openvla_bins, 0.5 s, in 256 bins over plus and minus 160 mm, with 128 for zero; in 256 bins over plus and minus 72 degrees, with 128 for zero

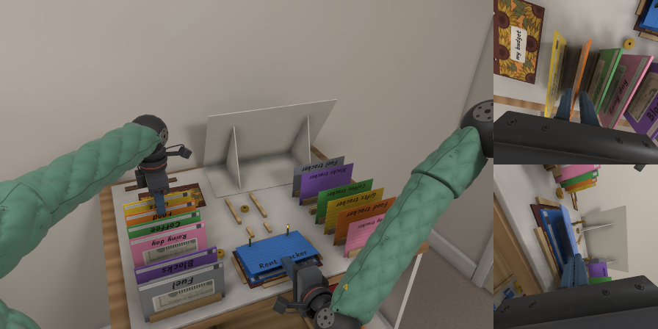R 96 236 880, -36 -34 87, -6 -92 -39, 0. L -221 108 941, 1 85 52, 37 48 -80, 16. Base. Camera 702, -1 -86 -52

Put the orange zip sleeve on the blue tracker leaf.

128 132 131 126 129 128 1 128 131 129 128 128 128 37 128 128 128
